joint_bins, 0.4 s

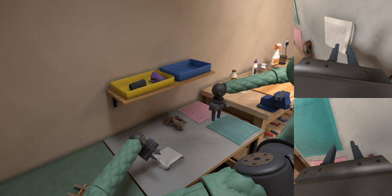R joints 95 65 -105 123 85 -80 58, 629 -321 133, 0 0 -100, 0 100 0, 46. L joints 59 61 -73 119 92 -58 53, 646 183 78, 3 -58 -82, -4 82 -58, 26. Torso joints 654. Camera -49 678 856, 75 -50 -43, -57 -82 -6

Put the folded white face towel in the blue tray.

124 118 130 127 129 130 135 113 128 128 128 128 128 128 128 60 128
